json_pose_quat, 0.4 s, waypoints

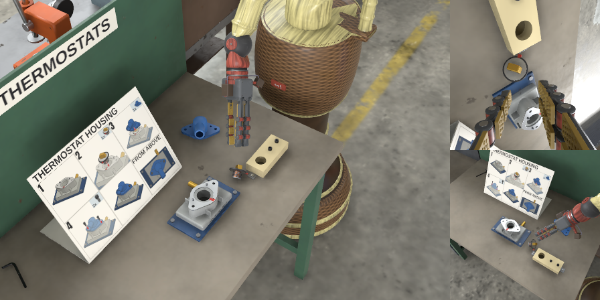R 596 94 124, 52 35 -78, 16 86 49, 40. Camera 1596 789 1405, -54 -40 -74, -59 81 -1
{"arm": {"position": [0.596, 0.094, 0.124], "rotation": [0.246, 0.145, 0.931, 0.225], "gripper": 0.040}}

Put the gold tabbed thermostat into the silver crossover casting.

{"arm": {"position": [0.581, 0.090, 0.056], "rotation": [0.287, 0.286, 0.834, 0.374]}}
